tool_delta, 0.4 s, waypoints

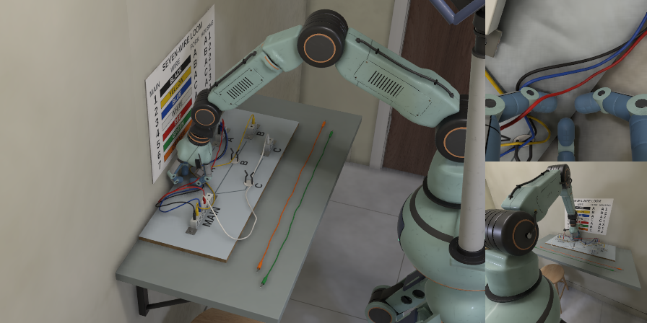R -132 1227 1518, -26 96 9, -91 -27 32, 21, tips 0 -19 135, 16 9 135, -16 9 135. Base. Camera 1254, 1 61 79, 100 -2 0

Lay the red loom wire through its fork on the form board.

R498480482526500500530t500485500i514508501m487508500 B500500500
